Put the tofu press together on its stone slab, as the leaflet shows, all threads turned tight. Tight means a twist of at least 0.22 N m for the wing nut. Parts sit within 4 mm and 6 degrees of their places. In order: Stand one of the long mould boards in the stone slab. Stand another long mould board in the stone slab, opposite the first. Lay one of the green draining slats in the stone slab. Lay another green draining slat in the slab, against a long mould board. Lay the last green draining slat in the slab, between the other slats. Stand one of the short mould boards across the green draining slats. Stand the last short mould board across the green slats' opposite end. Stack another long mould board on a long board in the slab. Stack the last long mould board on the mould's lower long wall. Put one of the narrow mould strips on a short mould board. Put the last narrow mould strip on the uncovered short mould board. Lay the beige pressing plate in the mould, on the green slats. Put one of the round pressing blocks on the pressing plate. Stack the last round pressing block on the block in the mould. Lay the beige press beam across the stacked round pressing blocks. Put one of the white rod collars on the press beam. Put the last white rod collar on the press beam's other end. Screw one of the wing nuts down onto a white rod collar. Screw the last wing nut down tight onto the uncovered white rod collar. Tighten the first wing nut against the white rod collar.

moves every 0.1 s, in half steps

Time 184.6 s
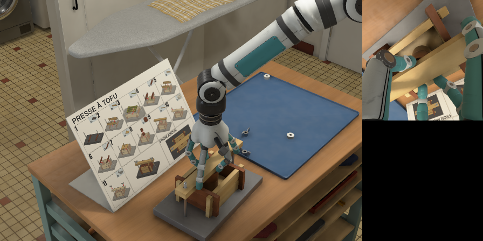C536 R517740527500600500420500560043t500468646i590470645m516523646r483523646l409470645e600618528

R514452510t500500499i509497495m502502500r499502500l491498495
R539448535t500501500i513496492l487496492
R566456562i517495489l487496492
R583474581i513496491r499501501l488496491
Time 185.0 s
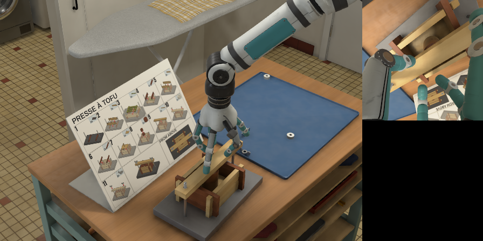C536 R525730535500600500420500561046t500468646i602467638m518525646r482525646l398467638e607607532

R593490589500502500500i510497492m501501500l490497492
R595498591l492498493
R595500591i503499497
R595500591
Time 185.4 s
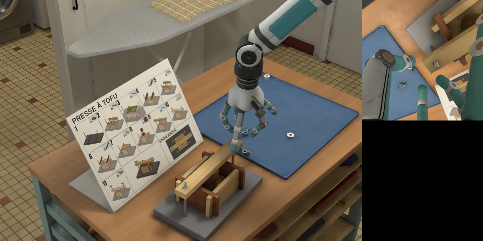C536 R545730555500600500421500561048t500468646i611464631m519526646r481526647l389464630e618596541

R597500591i502499497
R597500591i503499497
R595500591502502500500
R595500591i502499498
